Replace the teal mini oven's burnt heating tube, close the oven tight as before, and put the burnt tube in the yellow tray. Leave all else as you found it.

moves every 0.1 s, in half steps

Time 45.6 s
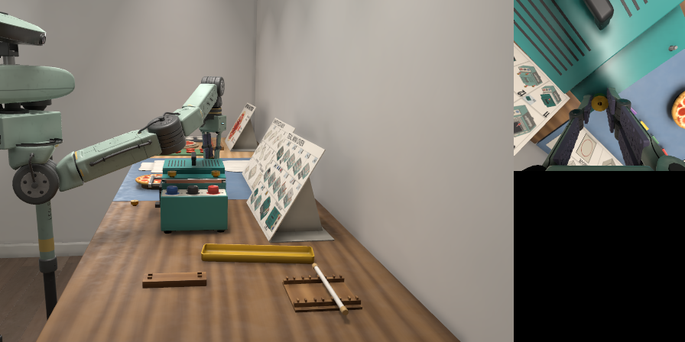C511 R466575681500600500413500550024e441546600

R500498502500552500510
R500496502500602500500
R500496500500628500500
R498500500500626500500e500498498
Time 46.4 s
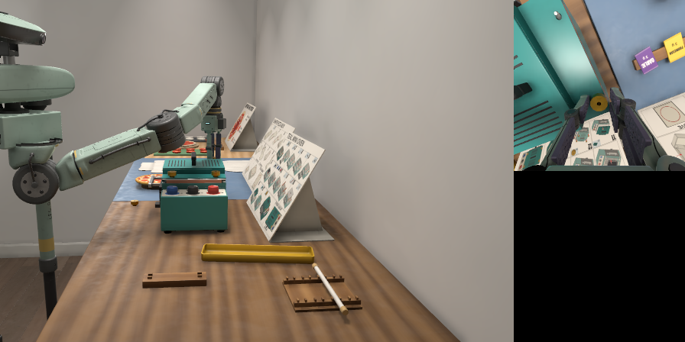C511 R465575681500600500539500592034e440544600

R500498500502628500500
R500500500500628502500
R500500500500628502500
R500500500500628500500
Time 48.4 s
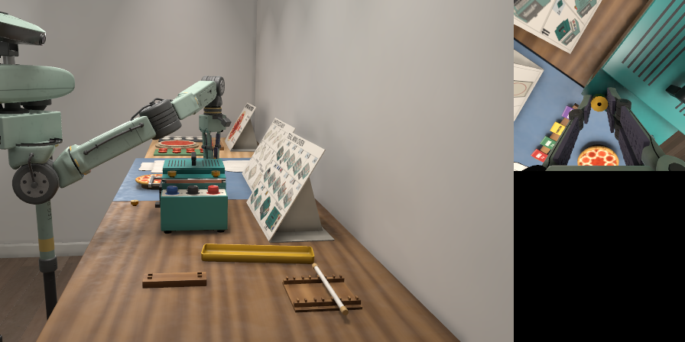C511 R466575681500600500439500421024e437535598

R499498504502368500500
R499498504502370500500
R498498502500368500500
R498498502500368500500
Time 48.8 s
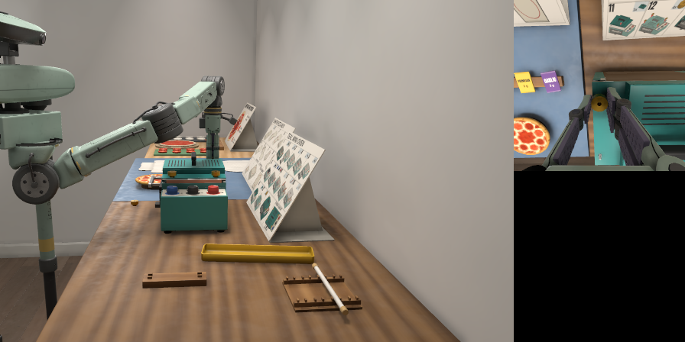C511 R466575681500600500523500403024e438538598

R498498502500368500500
R498498502500372500500
R498498502500372500500
R498498500500372500500
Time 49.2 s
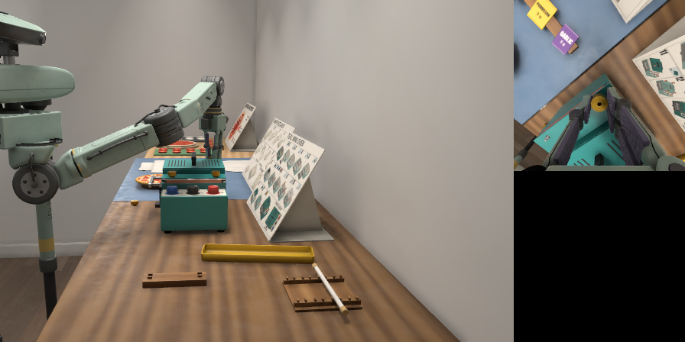C511 R465575681500600500591500458024e439540599

R498498500500370500500
R498498500500370500500
R500498500500376500500
R500498500500372500500
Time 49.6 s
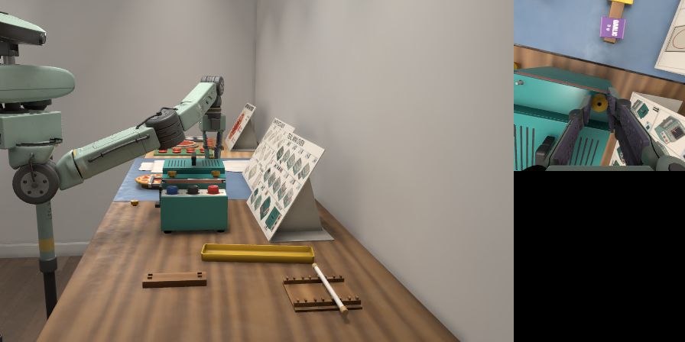C511 R465575681500600500589500546024e440542599

R500498500500374500500
R502498500500372500500
R502498500500370500500
R502498500500372500500
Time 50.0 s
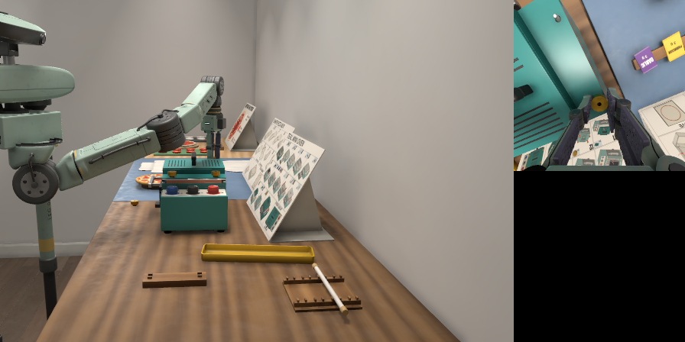C511 R465575681500600500519500598024e440544599

R502498502500374500500
R502498502500376500500
R502498502500374500500
R502498502500380500500
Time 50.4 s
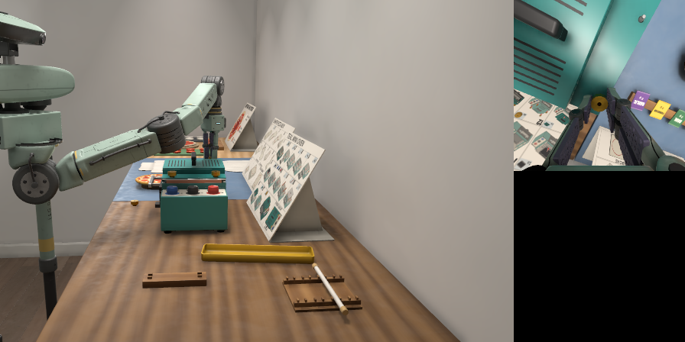C511 R465574681500600500436500577024e441545600

R502498502502422500500
R503498504502468500500
hold
hold
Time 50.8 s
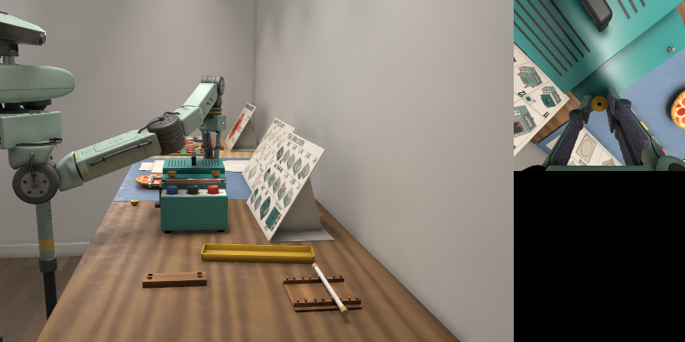C511 R465574681499600500413500550024e441546600

R500500500500500500500
hold
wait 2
R500500502502552500510
R503500504500602500500
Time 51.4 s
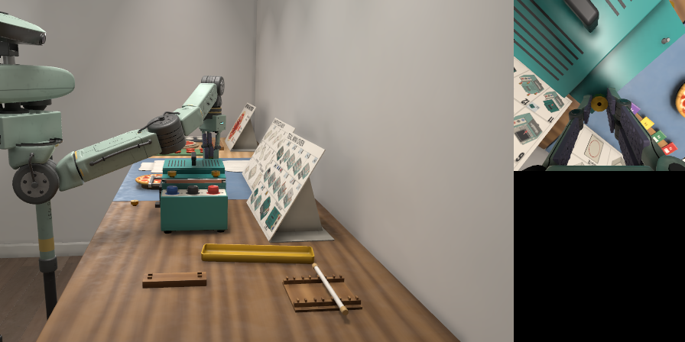C511 R465575681500600500427500568026e441545600

R503500504500626500500
R500500502500626500500
R500500500500626500500
R500500498500628500500
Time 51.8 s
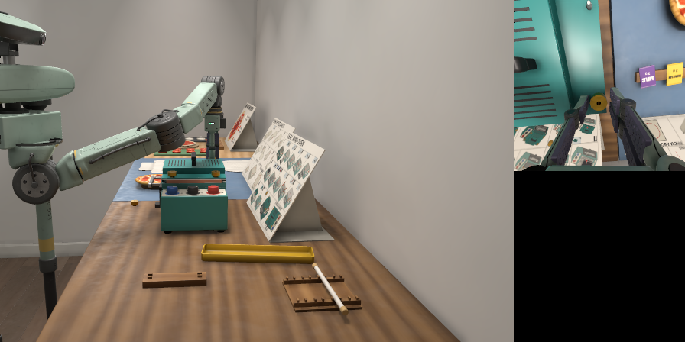C511 R466574681500600500507500600034e440544600

R498500500500626500500
R500500500500628500500
R500500500500630500500
R500500500500626500500
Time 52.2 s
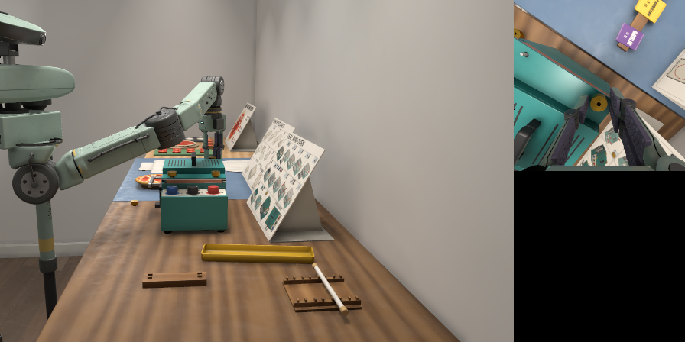C511 R465575681500600500582500557034e440542599

R500500500500628500500
R500498500502626500500
R500498500500626500500
R500500500500628502500
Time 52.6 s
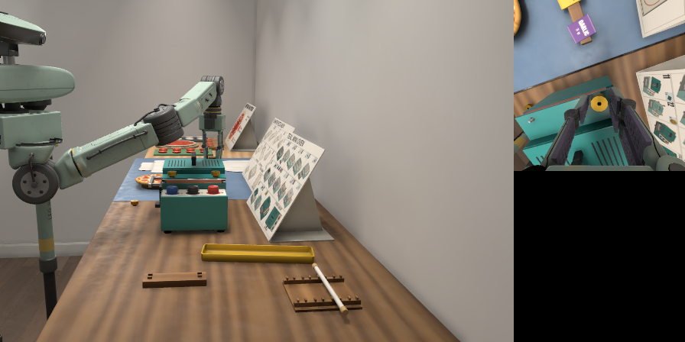C511 R465574681500600500596500471034e439539599

R500500502500626502500
R500500500500626500500
R500500500500624500500
R500500500500628500500
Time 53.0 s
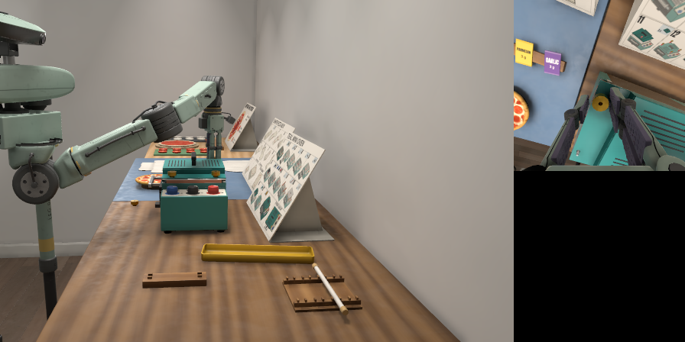C511 R465575681500600500538500407034e438537598

R502500500500628500500
R500500500500628500500
R500500500500626500500
R500498500500628500494
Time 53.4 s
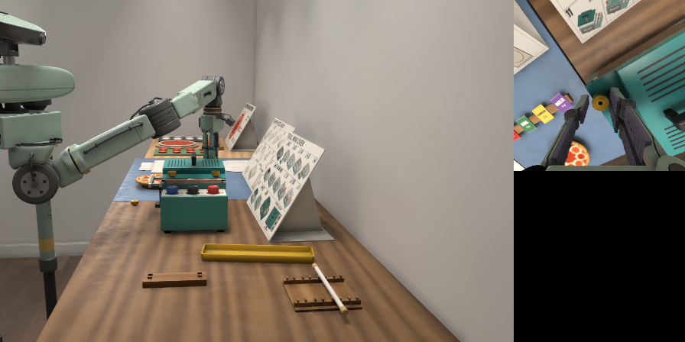C511 R466574681500600500450500413034e436534598

R500500500500626500500
R500500500500608500487e498494500
R500500500500530500500
R500498502500436500500
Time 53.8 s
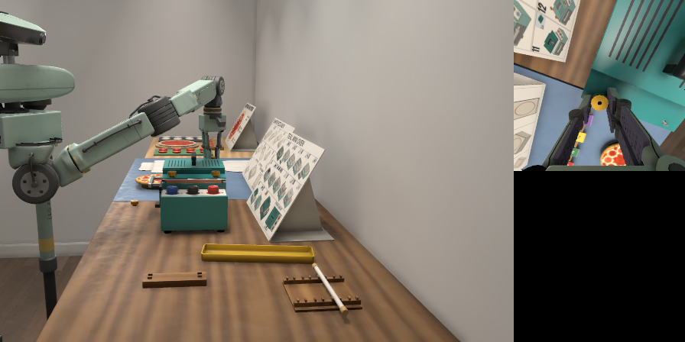C511 R465575681500600500417500444024e436533598

R500498502500382500500
R500498502500370500495
R500498502502370500500
R502498502502372500500
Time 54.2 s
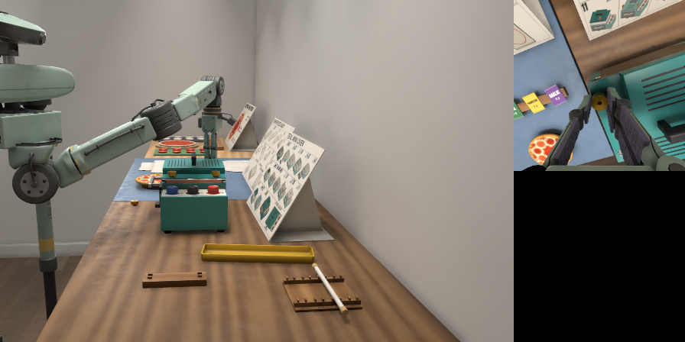C511 R465575681500600500491500400024e437536598

R502498502502372500500
R502498502502370500500
R503498504502370500500
R501498504502372500500
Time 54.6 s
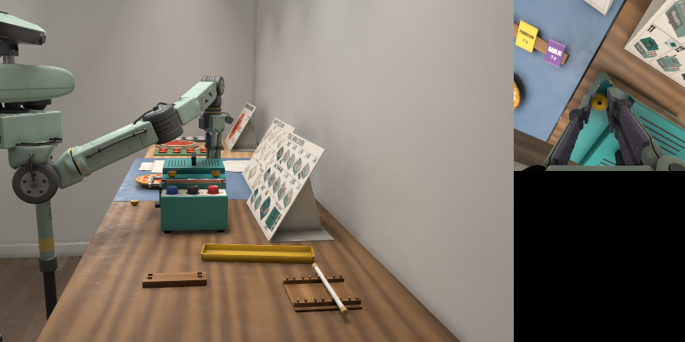C511 R465574681500600499572500431024e438538599

R501498504502370500500
R501498504502372500500
R501498504502372500500
R501498504502368500500
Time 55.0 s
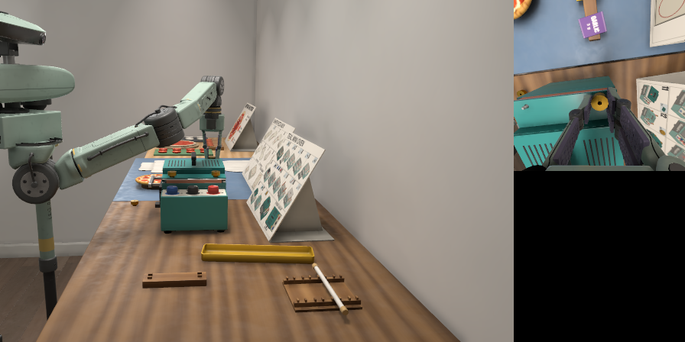C511 R465574681500600499599500512024e439541599

R501498504502370500500
R501498504502370500500
R501498504502372502500
R501498504502372502500
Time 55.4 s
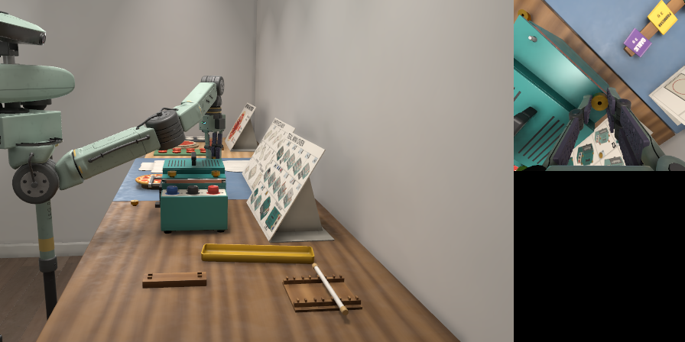C511 R466574681500600500552500585024e440542599

R499498504500370500500
R499498504500370500500
R499498504500372500500
R499498504500368500500
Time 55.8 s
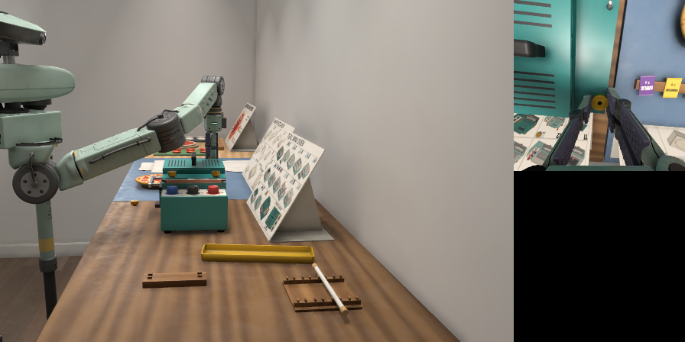C511 R466574681500600500465500594024e440544600

R498498502500368500500
R498498502500380500500
R498498502500424500500
R498498502500468500500
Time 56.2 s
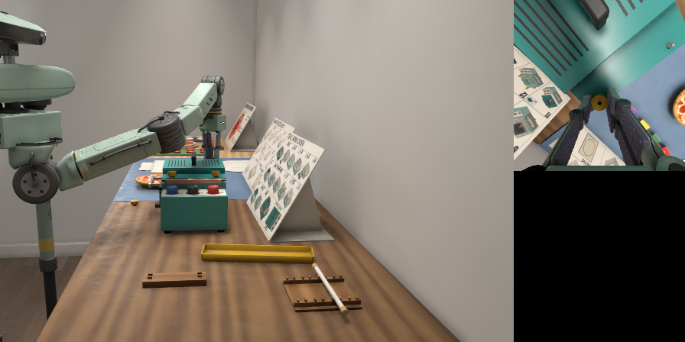C511 R466574681500600500414500551024e440545600

hold
hold
R498498500500550500510
R498498500500600500500
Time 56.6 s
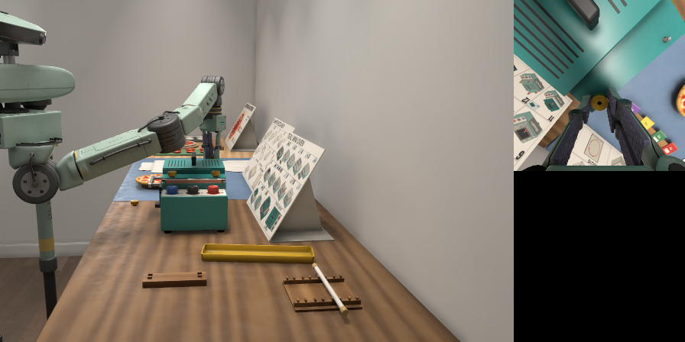C511 R465574681500600500426500567028e440545600

R498498498500626500500
R500500498500630500500
R502502498500630500500
R500500500502628500500
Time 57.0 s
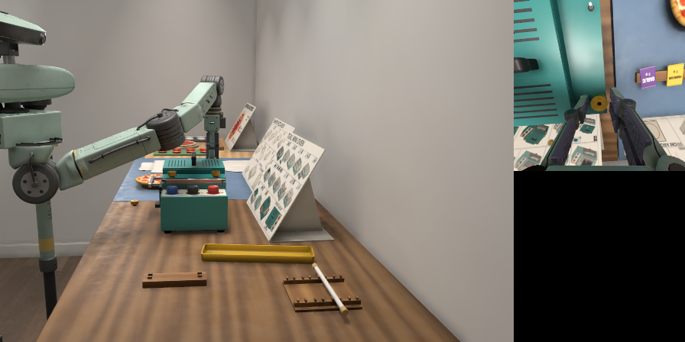C511 R465574681500600500507500600034e440543599

R500500500502628500500e502500498
R500500500500628502500
R500500500500630502500
R500498500500626500500
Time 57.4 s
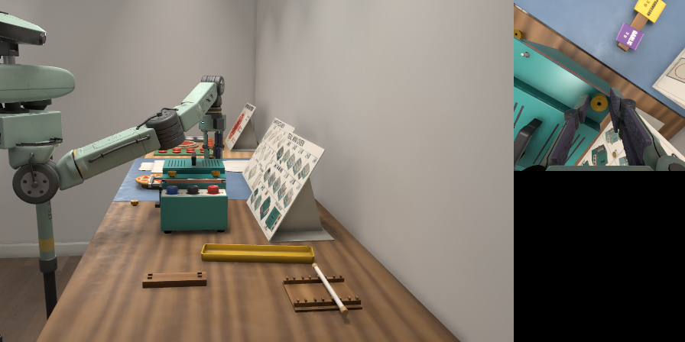C511 R465574681500600500582500557034e440542599

R500500500500626500500
R500500500500628500500
R500500500500626500500
R498498500500628500500
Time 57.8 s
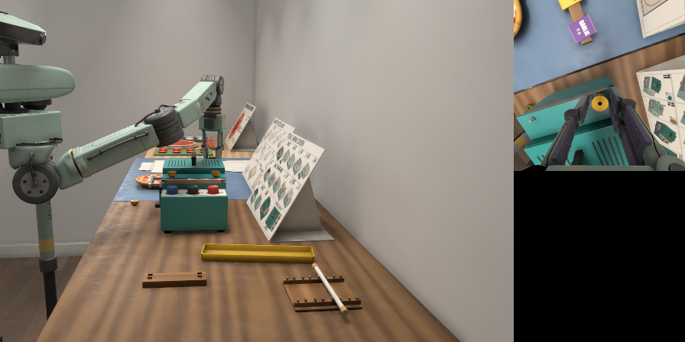C511 R465574681500600500596500471034e439540599

R500500500500626500500
R500500502500626500500
R502500502500628500500
R500500500502628500500
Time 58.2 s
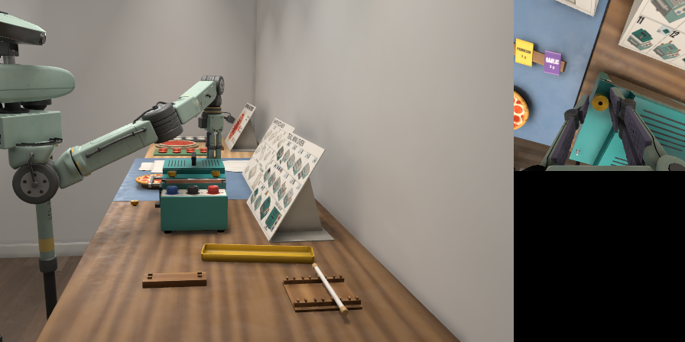C511 R465574681500600500537500407034e438538599

R500500500500628500500
R500500500500626500500
R500500500500626500500
R502500500500626500494
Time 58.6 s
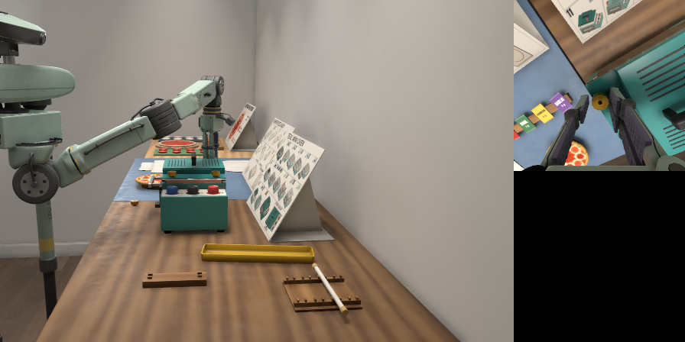C511 R465574681500600500451500413034e437535598

R502500500500628500500
R500500500500612500487
R500500500500530500500
R500500500502436500500
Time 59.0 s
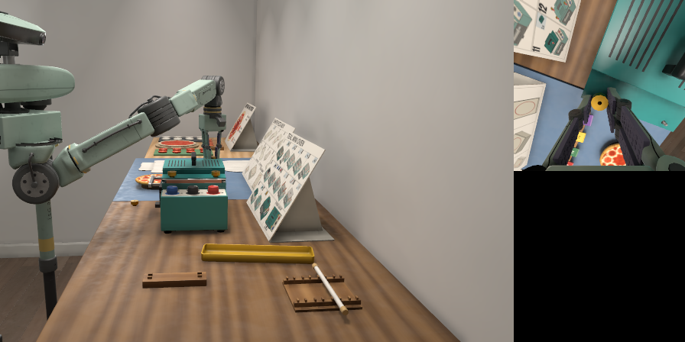C511 R465574681500600500417500444025e436533598

R500498500500384500500
R500498500500372500495
R500498500500370500500
R500498500500372500500
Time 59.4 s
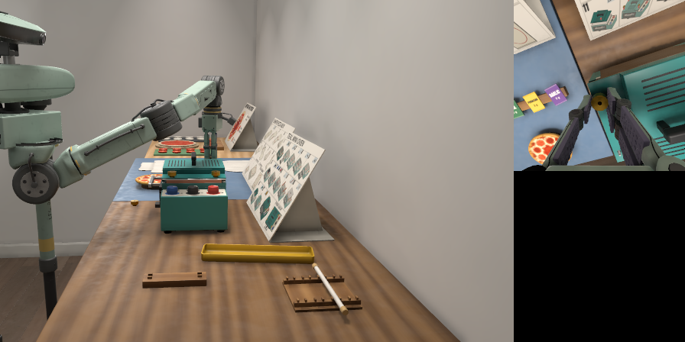C511 R465574681500600500492500400024e437536598

R500498502500374500500
R500498502500372500500
R500498502502372500500
R500498502502372500500
